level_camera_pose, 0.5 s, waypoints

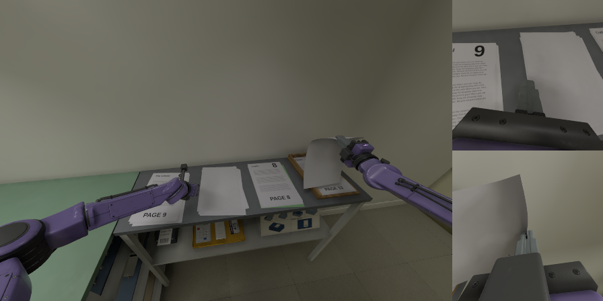R 475 336 536, -2 -4 100, -1 -100 -4, 2. L -151 578 485, 17 72 67, 97 0 -25, 0. Base. Camera 1510, 0 59 81, 100 0 0
R619584384498496600499400496002 L462645371517572567597500475000 B500500500

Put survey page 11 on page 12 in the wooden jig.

R634589408497482598500402482000
